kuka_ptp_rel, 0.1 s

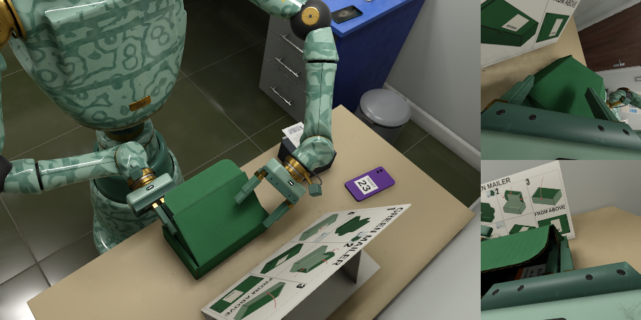R joints 24 29 -78 105 -30 -88 121, 442 -100 905, 98 -1 -19, -1 -100 -1, 2. L joints 86 25 -133 66 4 50 96, 522 72 917, 2 -86 -50, -57 -42 71, 100. Torso joints 399. Base. Camera 820 -301 1761, -41 42 -81, 63 77 8

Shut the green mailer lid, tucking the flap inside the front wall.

R: GRIP(0.4)
L: PTP_REL {A1 -1.35, A2 -0.19, A3 1.77, A4 -0.52, A5 -1.76, A6 -0.69, A7 1.12}
